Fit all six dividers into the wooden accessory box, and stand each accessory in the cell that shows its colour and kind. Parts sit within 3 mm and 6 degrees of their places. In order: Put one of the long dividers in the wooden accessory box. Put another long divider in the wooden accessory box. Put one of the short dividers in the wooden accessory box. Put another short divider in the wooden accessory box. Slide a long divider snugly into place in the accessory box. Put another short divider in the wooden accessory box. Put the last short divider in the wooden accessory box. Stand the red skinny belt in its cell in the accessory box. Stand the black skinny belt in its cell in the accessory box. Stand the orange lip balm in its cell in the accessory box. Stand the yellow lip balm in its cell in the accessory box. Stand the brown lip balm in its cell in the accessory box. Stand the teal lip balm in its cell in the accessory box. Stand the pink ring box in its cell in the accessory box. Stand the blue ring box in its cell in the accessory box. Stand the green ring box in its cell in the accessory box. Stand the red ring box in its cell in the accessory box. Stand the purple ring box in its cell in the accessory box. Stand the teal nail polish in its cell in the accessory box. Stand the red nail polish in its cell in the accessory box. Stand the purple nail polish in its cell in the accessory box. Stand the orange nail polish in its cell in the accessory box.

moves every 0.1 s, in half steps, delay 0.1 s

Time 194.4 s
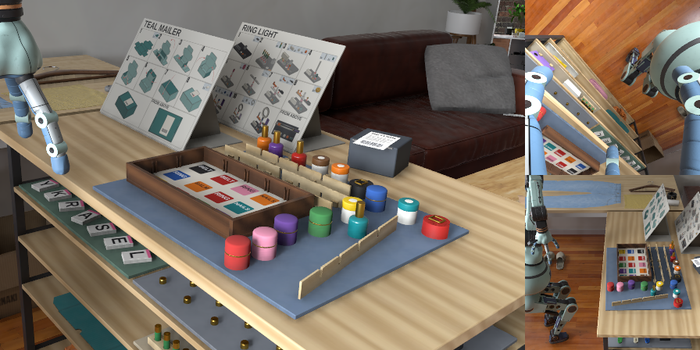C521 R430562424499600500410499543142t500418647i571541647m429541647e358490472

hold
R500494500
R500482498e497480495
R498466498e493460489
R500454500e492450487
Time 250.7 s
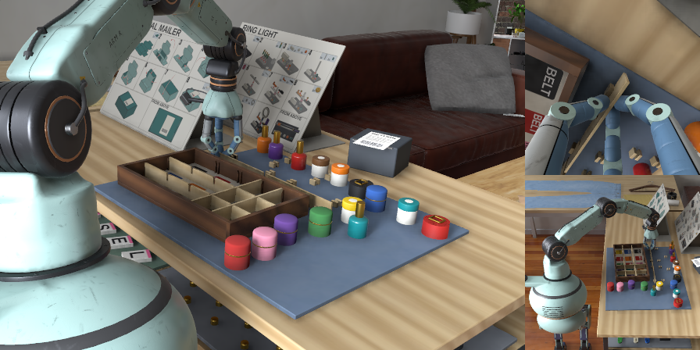C521 R484619595501600500573500568006t500487647i509505647m492505647e453521521

Ri495497500
Rt500510495i490494493m511493493
Rt500518490i481488484m522488485
R500498500t500524486i475485476m528484477
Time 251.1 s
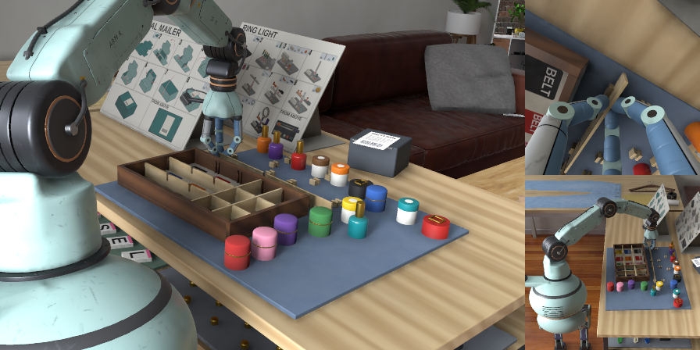C521 R484619595501600500573500568001t500488646i505504646m493504646e453521521

R500490500t500522487
R500478500i476485478
R500456500
R501436496500504500500
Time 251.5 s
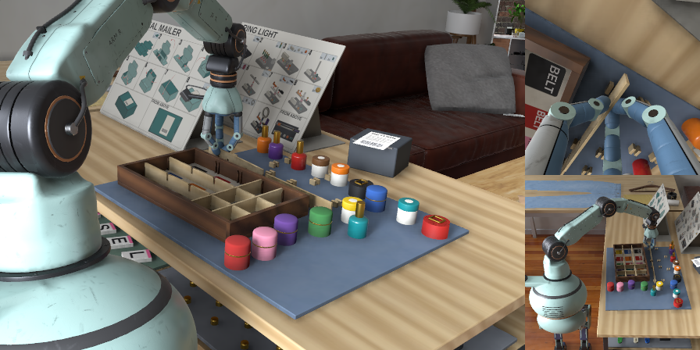C521 R484616595500600500573500568000t500489646i504503645m494503645e453520521

R503438480500522500500
R505452462500542502500
R509470451500554502500
R510484445498560502500
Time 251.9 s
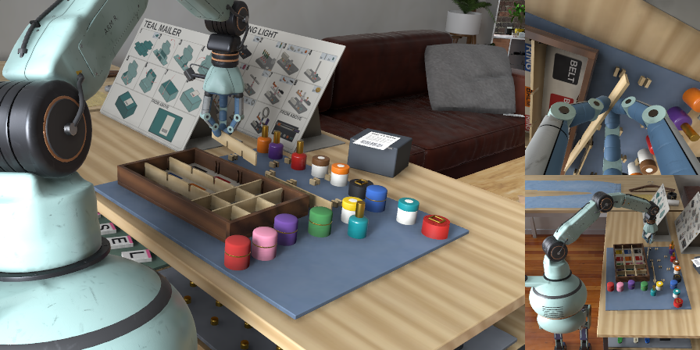C521 R485604590500600500586500551000t500489646i504503645m494503645e452511516

R508492445498562502500
R508496445500560502500
R508498443500562502500
R508500443498562502500
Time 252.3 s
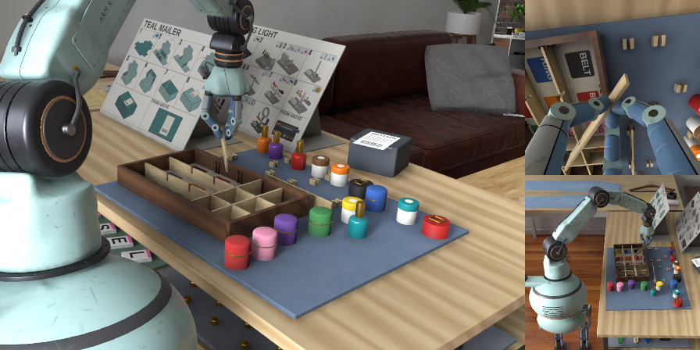C521 R487603577499600500600501507000t500489646i504503645m494503645e451501509

R510500445498562502500
R510504445498562502500
R508508445498560502500
R508508447498558502500
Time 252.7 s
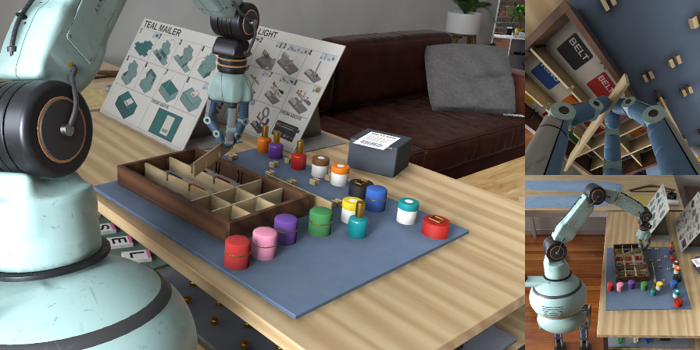C521 R489603565498600500592502461000t500489646i504503645m494503645e451494503

R506510456498548502500
R505514466500538502500
R503516476498526500500
R502514486498514500500
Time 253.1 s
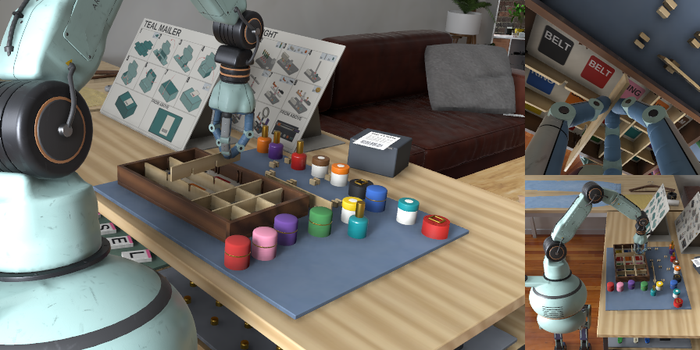C521 R490606556497600500574502432000t500489646i504503645m494503645e451491499

R501508496
hold
R500500500500500500500
R500500500
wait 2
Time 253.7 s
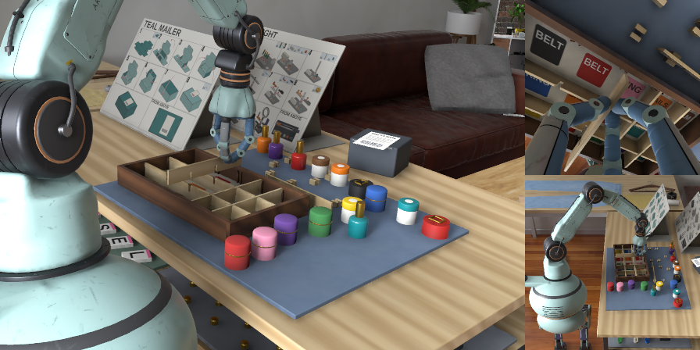C521 R490607555497600499571502430000t500489646i504503645m494503645e451491499

hold
R500502502498498498500
R500506502
R500510500
R500514500
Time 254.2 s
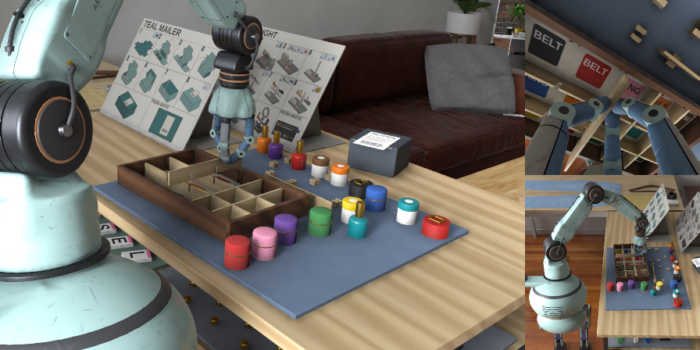C521 R490608555498600499572500430000t500489646i504503645m494503645e451491500

R500514500
R498518500
R500520500
R502522500
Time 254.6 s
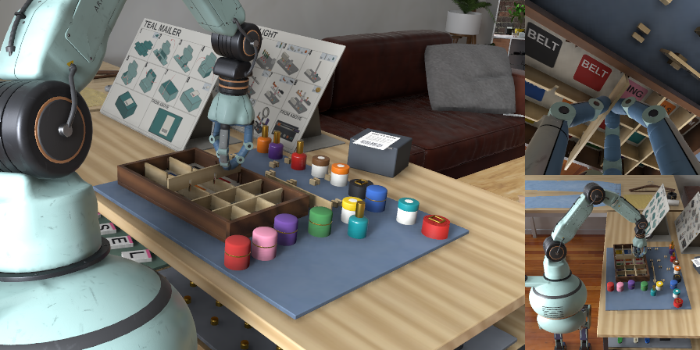C521 R490612555498600499572501430000t500489646i504503645m494503645e452492501

R500522500
R500520500
R500518500
R500514500
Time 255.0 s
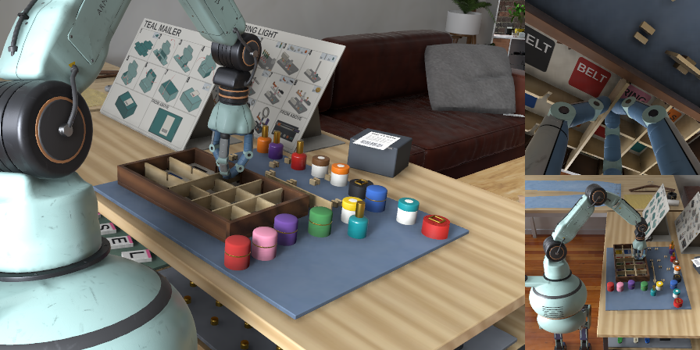C521 R490616555498600499572500430000t500489646i504503645m494503645e453495503

R500510500
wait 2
Rt500516491i481488485m520488485
R500500500t500506497i493496496m507496496
Rt500499500i501500500m499500500
R502500498t500497500i502501500m497501500
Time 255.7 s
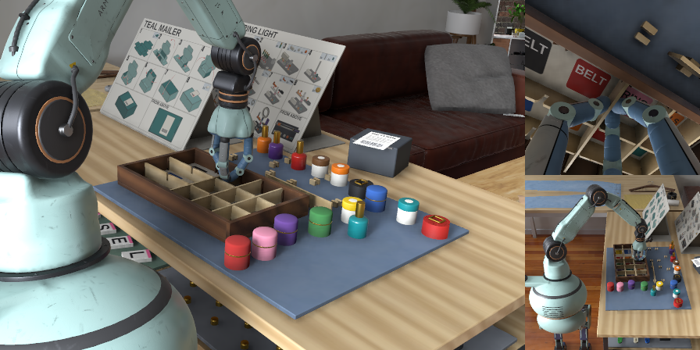C521 R490618555498600499572501430000t500489646i505504646m494504645e453496504

R502496498t500495500i504502500m496502500
R502492498t500494500i507503500m494503500
Ri507503500
R500496500t500500501m496502501
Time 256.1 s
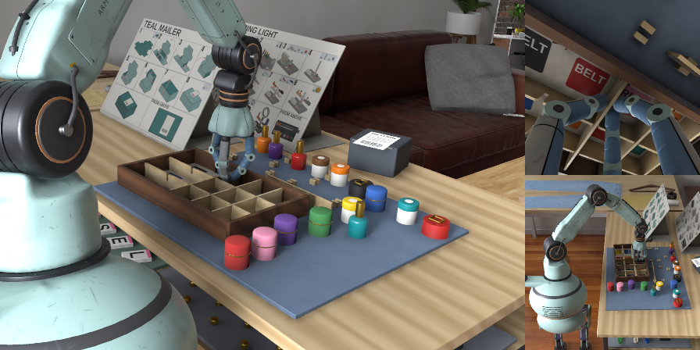C521 R491617555498600499572501430010t500483646i509506646m490506646e453495503

Ri503501501
Ri502501501
hold
hold
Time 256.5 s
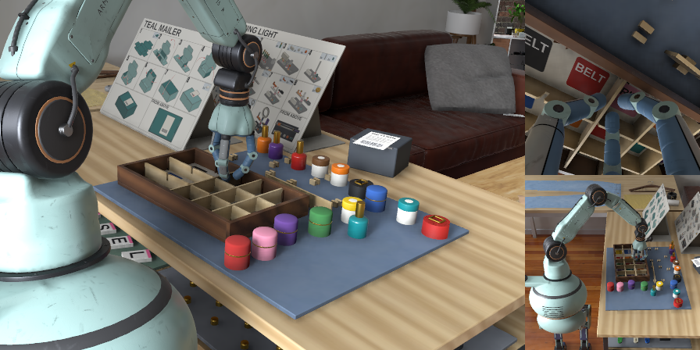C521 R491616555498600499572501430017t500483647i514508646m486508646e453495503

hold
hold
hold
hold
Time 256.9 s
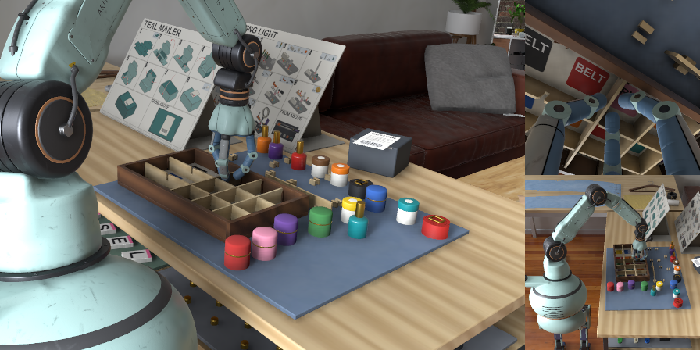C521 R491616555498600499572501430017t500483647i514508647m486508646e453495503

hold
hold
hold
R500492500
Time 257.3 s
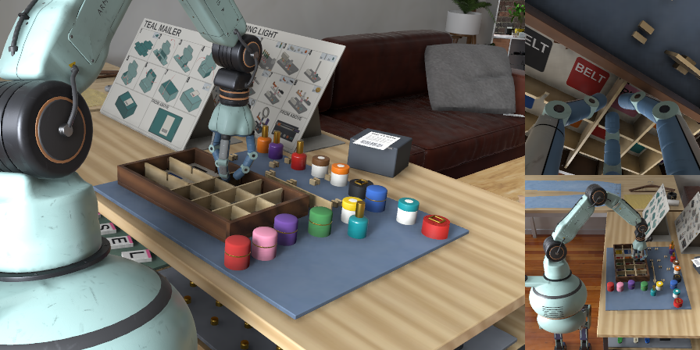C521 R491616555498600499572501430017t500483647i514508647m486508646e453495503

R502482498500498500500t500498500i502501500m498501500
R508466497500492500500
R519458493500482502500m498501500
R536466487500464502500
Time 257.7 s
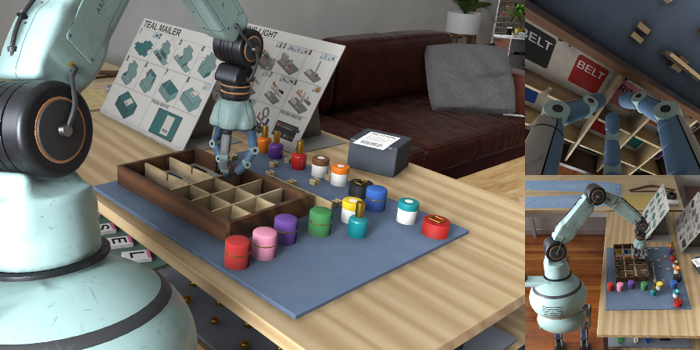C521 R491612554498600499573501432020t500482647i516509647m485509646e453493501

R553480481498450502500
R559490480498444502500
R561494480499444504500
R562498478499444504500
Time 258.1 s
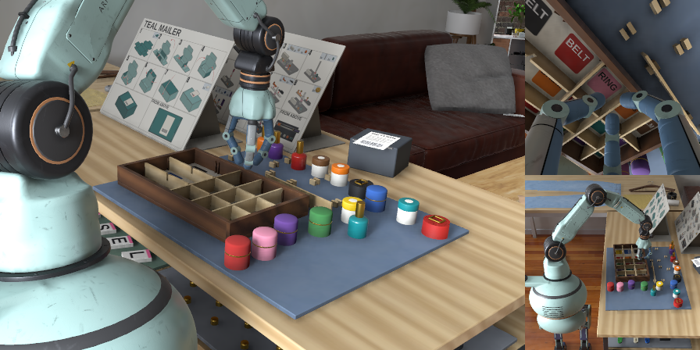C521 R501607551497600497592502460021t500481647i516509647m484509647e457493499

R560500478500442502500
R557502480500442502500
R559502480499442504500
R562506478501442504500
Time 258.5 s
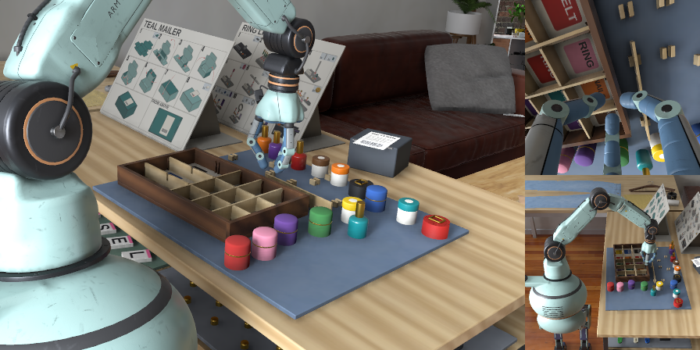C521 R514607546495600495600505502021t500481647i516509647m484509647e465496498

R562508478501444504500
R559510480501444504500
R555514480499446504500t500502500i499499500m501500500
R547518482500454502500t500505498i495497498m505497498
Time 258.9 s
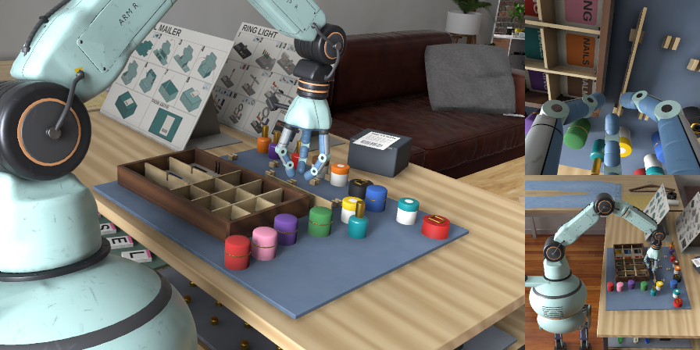C521 R528608542493600494589509544021t500481647i516509647m484509647e474501498

R536520487502464502500t500501500i499500500m501500500
R523518491502478502500i499500500m501500500
R513516496500488500500t500499501
hold
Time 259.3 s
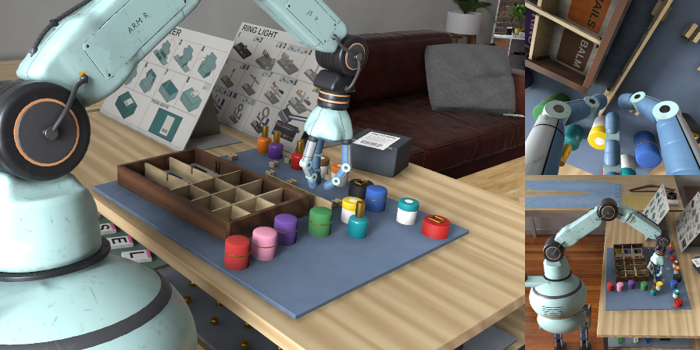C521 R536612539492599493574511567017t500484647i514508646m486508646e481506498

R500502502
hold
hold
R500504500
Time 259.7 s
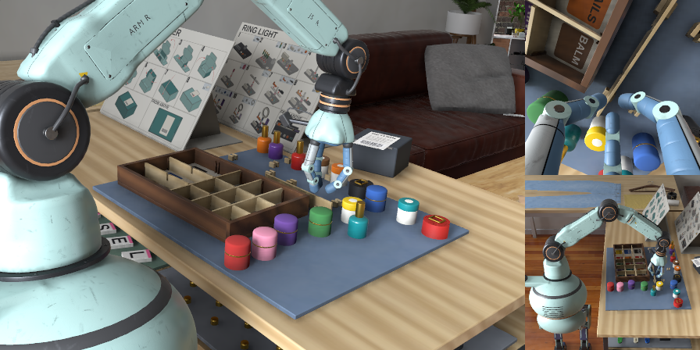C521 R537613539493599492573510568017t500483647i514509646m486509646e481506498

R498510500
R498516500
R500518500
R500514500
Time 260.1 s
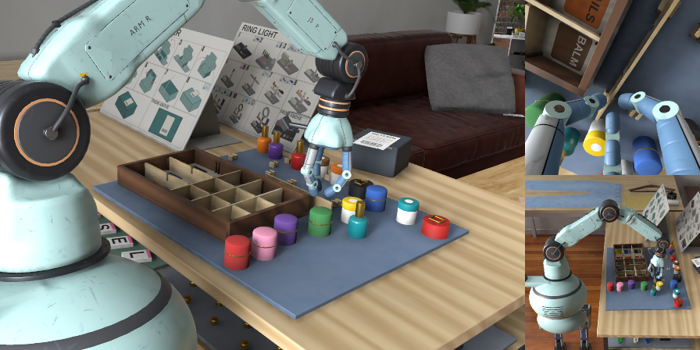C521 R536616539493599492573510568017t500483647i514509646m486509646e481507499

R500510500
R500508500
R500508500t500506499i496498500m503498500
R500506500
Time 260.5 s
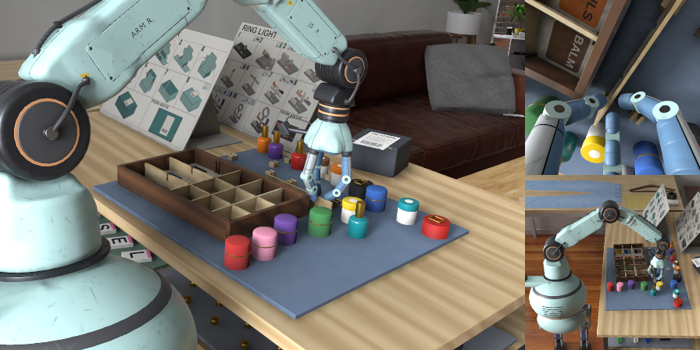C521 R536618539493599492573510568017t500484647i514508646m486508646e482508499

R500506500t500506499i496497500m504498500
Rt500504500i496497500m504498500
Rt500499500i496497500m504497500
Ri496497500m499500500
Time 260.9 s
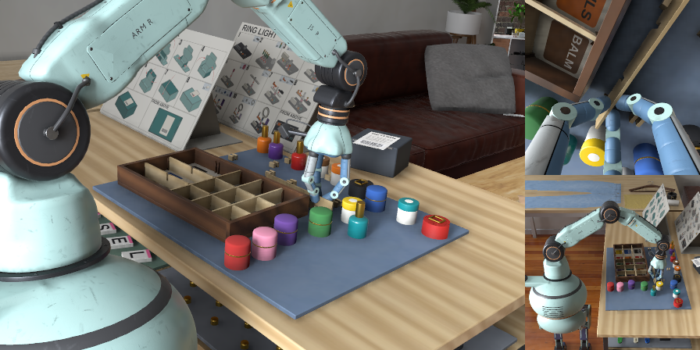C521 R536619539493599492573510568007t500489647i510506647m490507647e482509499

Ri495496500
Rt500502499i498498498m501499499
Rt500511495i489493492m513492493
Rt500519490i479487483m523486485
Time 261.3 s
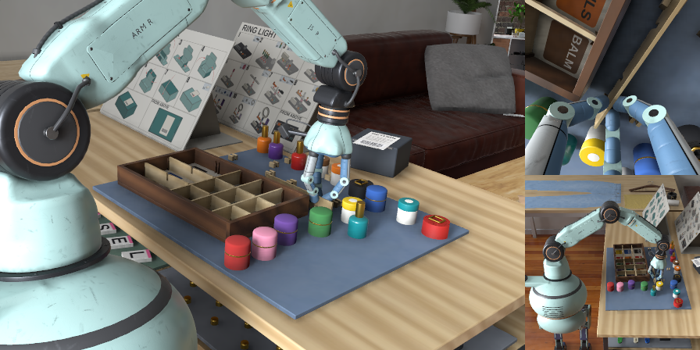C521 R536619539493599492573510568005t500488647i506505647m490506646e482509499

Rt500523486i474484478m526484479
R500498500
R500490500
R498478500
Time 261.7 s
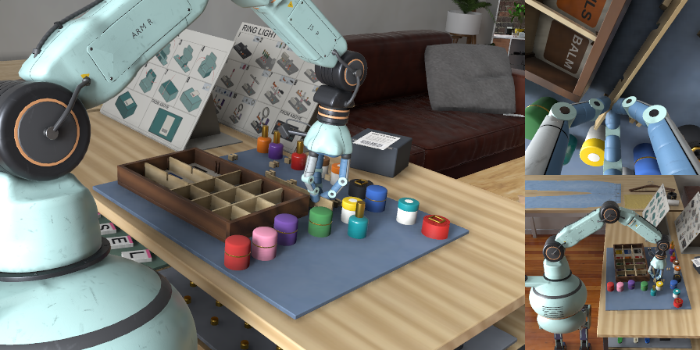C521 R536619539493599492573510568000t500490646i505504645m494504645e482509499

R494456503502496500500
R485438508502488500500
R459436520502470500500
R433446533504450503500
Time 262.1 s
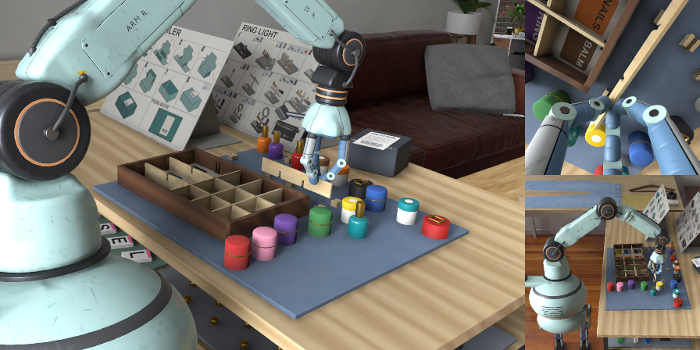C521 R534608540493600493567510573000t500490646i505504645m494504645e479504497

R422462539504440501500
R419474541504438501500
R417482543504438501500
R419488541504438501500
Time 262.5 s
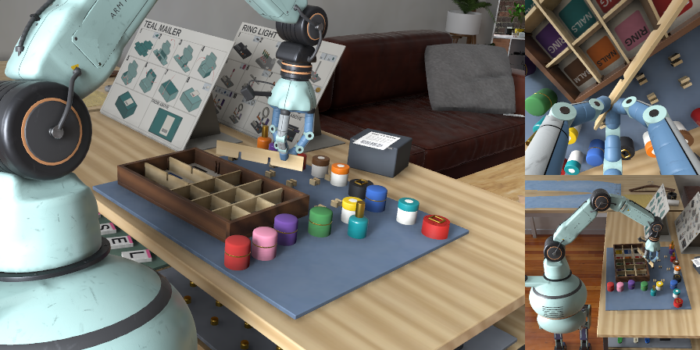C521 R517600549496600494529507595000t500490646i505504645m494504645e467496498

R419492541504438501500
R419496541504438501500
R419502541504438503500
R417506543502436500500
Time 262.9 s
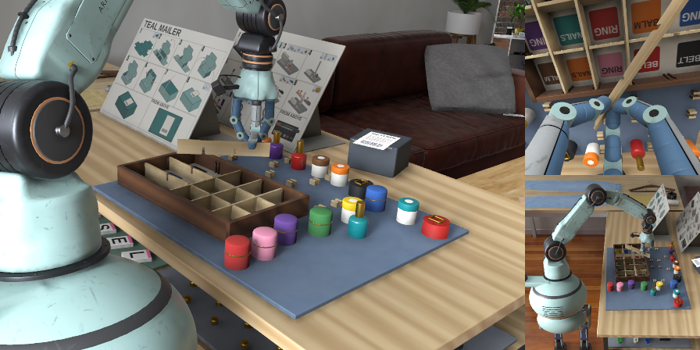C521 R499599558498600495482504598000t500490646i505504645m494504645e456492499

R419510541502440500500
R422516539502442500500
R435522531502450500500
R450526525502462500500
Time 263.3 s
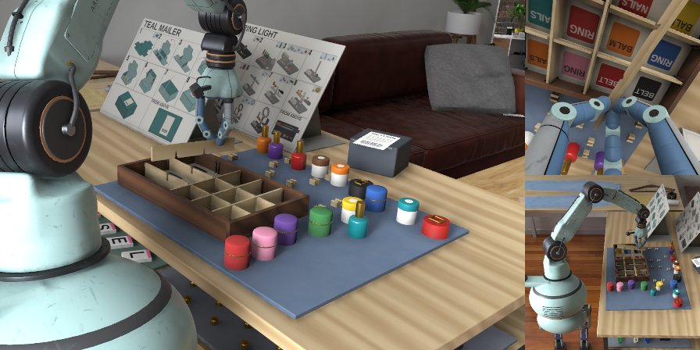C521 R482602566500600496441503580000t500490646i505504645m494504645e447493502

R471524516500478500500
R487518508500490500500
R498510502
hold
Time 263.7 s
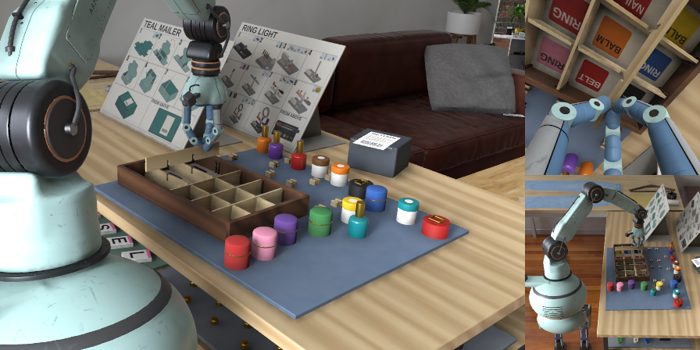C521 R476606569501600496429503570000t500490646i505504645m494504645e444495505

hold
R500500500
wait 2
R500502500500498500500
R500504500500496500500
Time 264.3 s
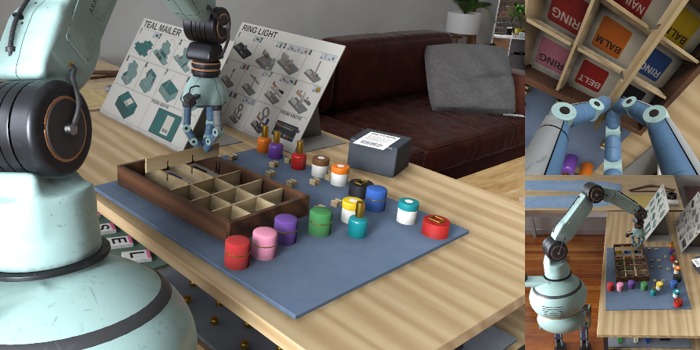C521 R476607569501600497429503571000t500490646i505504645m494504645e445495505

R498508500
R498510500
R500512500
R500514500
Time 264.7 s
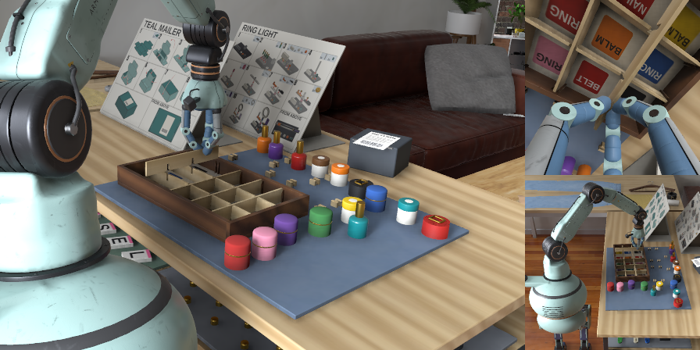C521 R476609569501600496428503569000t500490646i505504645m494504645e445496506

R500516502
R500520500
R500522500
R500522500
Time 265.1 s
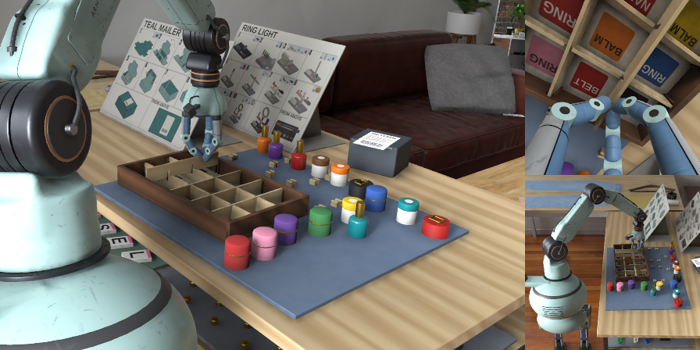C521 R476612569501600496428503569000t500490646i505504645m494504645e445497507

R500520500
R500516500
R500514500
R500510500
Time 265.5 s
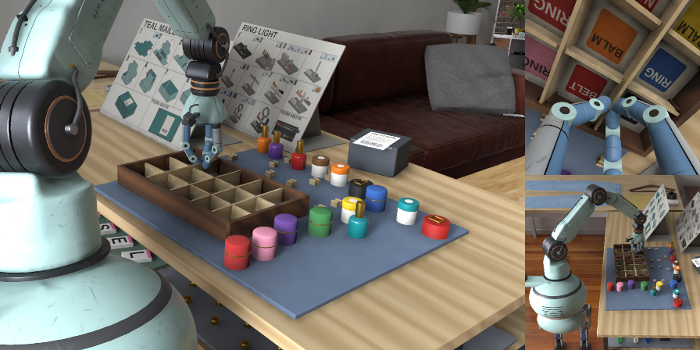C521 R476617569501600496428503569000t500490646i505504645m494504645e446499509

hold
hold
Rt500511494i487492491m513492491
R500500500t500499500i499500500m501500500
Rt500498500i502501500m498501500
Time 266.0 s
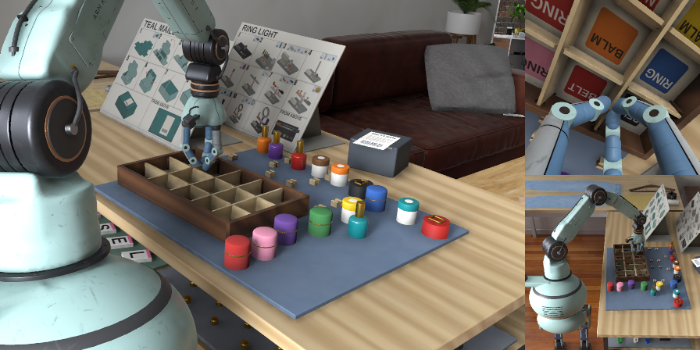C521 R476617569501600497428503569000t500489646i505504646m494504645e446500509

R498500502t500496500i503502500m497502500
R498496502t500495500i507503500m495502500
R500494502t500495500i507503500m495502501
Rt500498500i506502501m495502501
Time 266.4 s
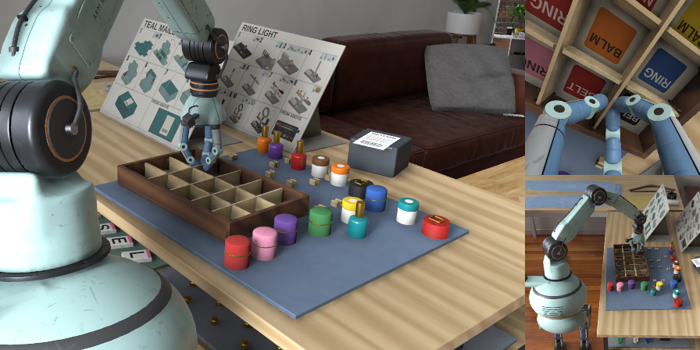C521 R476617569501600496428503569011t500484646i510507646m490506645e446500509

R500498500
hold
hold
R500492500502500500500
R500482500
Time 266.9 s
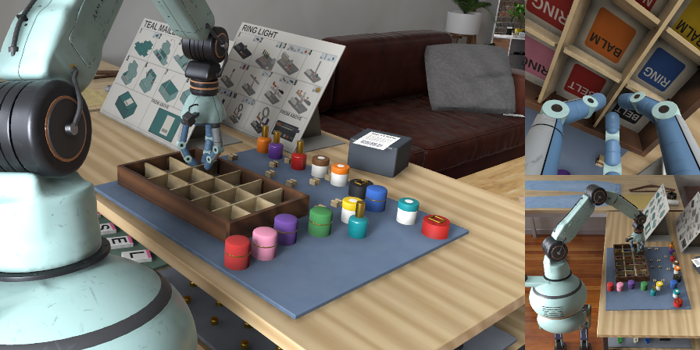C521 R476616569501600497428503569017t500483646i514508647m486508646e445500509

R500462500502500500500
R500446500502500500500
R500444498
R500448498502500502500
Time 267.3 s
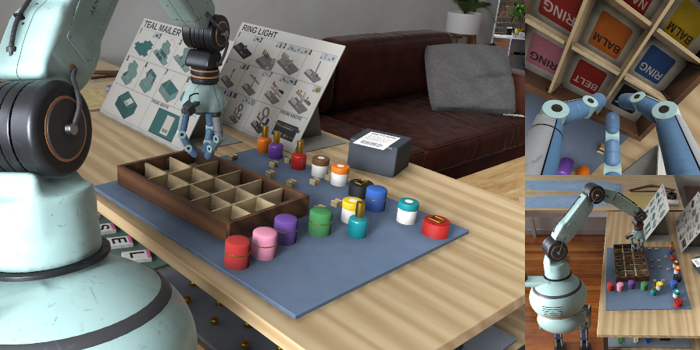C521 R476609569500600498428501569017t500483646i514508647m486508646e444496506

R500464500
R500478500
R502484500
R502484500502500500500
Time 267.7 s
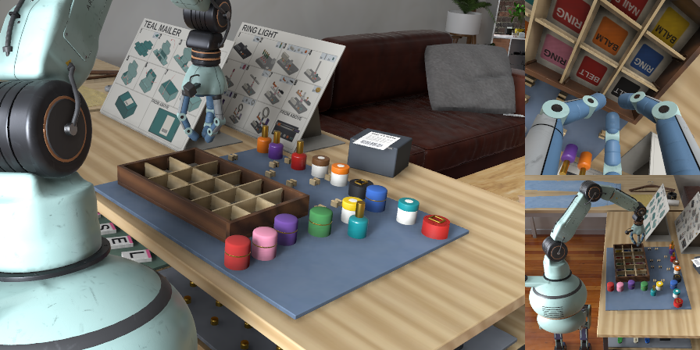C521 R476600569499600499428500569017t500483646i514508647m486508646e444492502

R500490500
hold
hold
hold
Rt500497502i504502502m496502502
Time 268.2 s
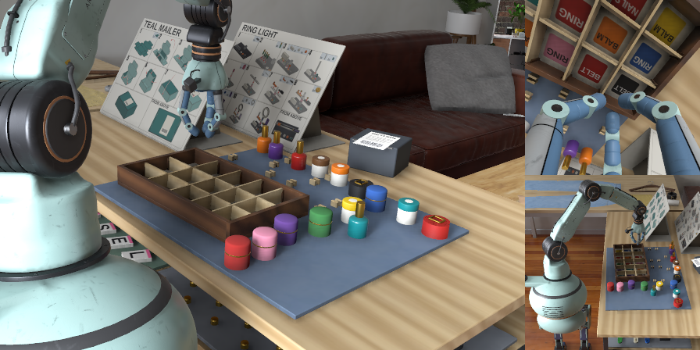C521 R476598569499600500428500570017t500483646i514508647m486508646e443491501

Rt500482506i517510505m483510506
Rt500461506i537521505m463521506
Rt500452501i547527500m454527500
Rt500456495i541523495m460523495
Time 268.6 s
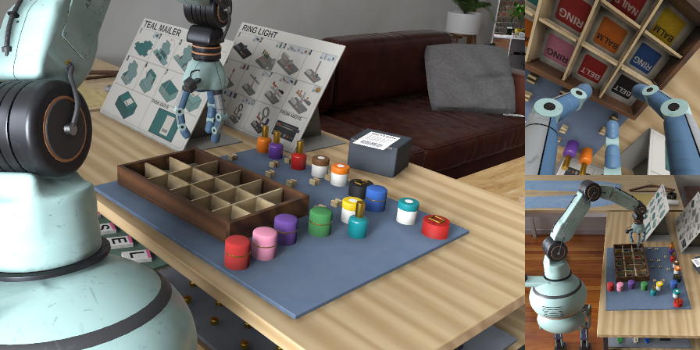C521 R476598569499600500428500569074t500454653i539522653m461522653e443491501

Rt500472494
Rm489506496
Rt500495498
Ri501501499m498501499
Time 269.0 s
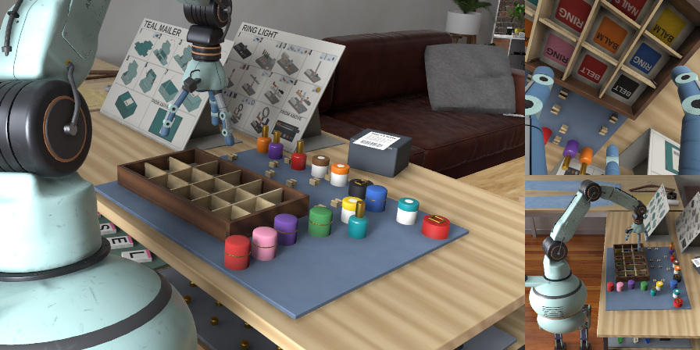C521 R476598569499600500428500569142t500418647i571540647m430540647e443491501

R500494500t500512499i490495499m509495499
R500486500t500513500
R500470500t500511499i491495499m509495499
R500452500t500507500i491495500m509495500
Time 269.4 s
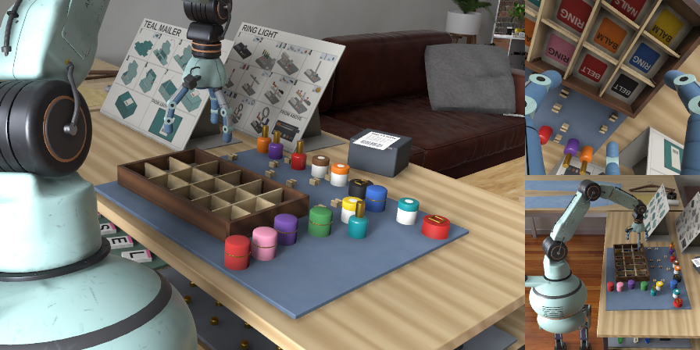C521 R476596569499600500428500570125t500430647i561535647m438535647e443490501

R506432497500502500500t500505500i490494500m510494500
R517420492500508500500t500505500i490494500m510494500
R534422485500514500500t500506500i490494500m510494500
R554438473498522500500t500507500i490494500m510494500
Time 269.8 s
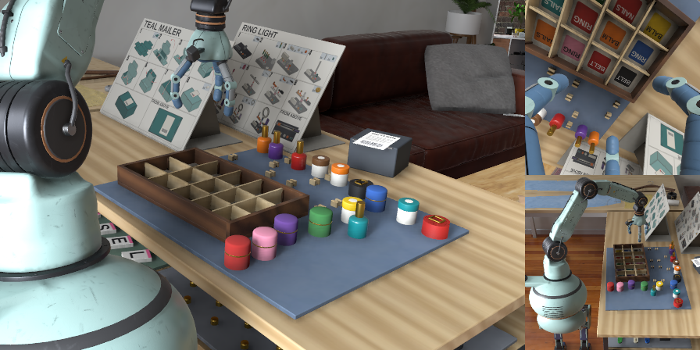C521 R478581568499600500431499572103t500437647i550529647m450529647e442486496

R571450468500530500500t500508500i490494500m510494500
R580466465500534500500t500508500i490494497m510494497
R586474464500536500500t500509500i490494492m510494492
R588484462500538500500t500509500i489494488m511494488
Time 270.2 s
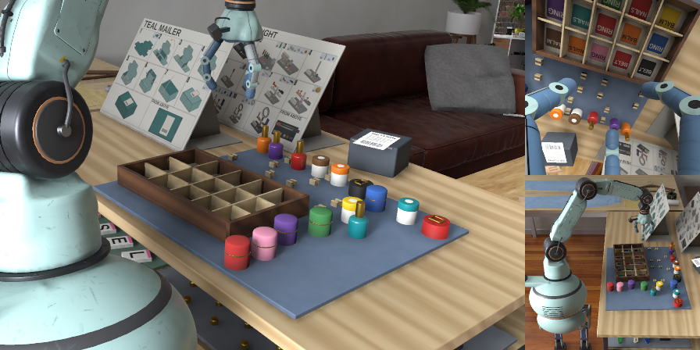C521 R494571561499600501449499586078t500447647i538522645m462522645e447483491

R590490460500538500500t500509498i490494489m511494489
R590494460498538498500t500512492i490495493m510495493
R590496460498538498500t500512489i495497497m505497497
R588502460500538498500t500512488i495497499m505497499
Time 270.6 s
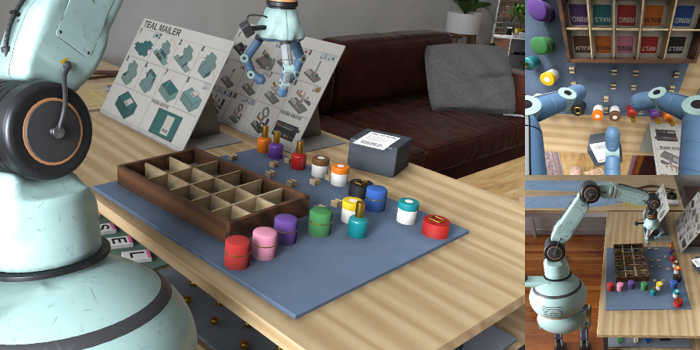C521 R514569553500600500477500597048t500461642i525514633m475514633e456485490

R590506460500538498500t500510493
R588508462500536500500t500508497i498499500m502499500
R588512462500536500500t500504501
R588516462500538498500t500497502i494497497m506497497
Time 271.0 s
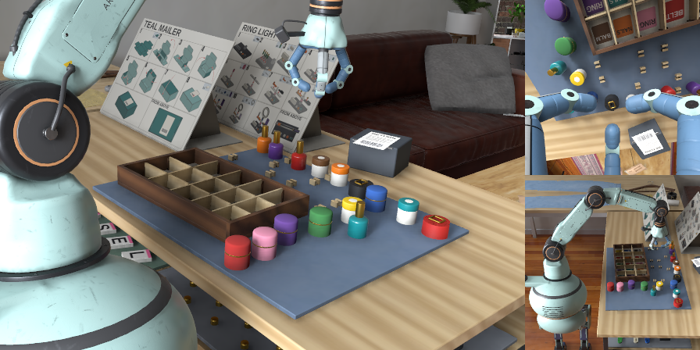C521 R534570544500600501505499600035t500473633i521512632m479512632e467488489

R588520460500538498500t500494501i500500501m500500501
R588524460500536498500t500503499i501500501m499500501
R586530462500536498500
R584534463500536500500
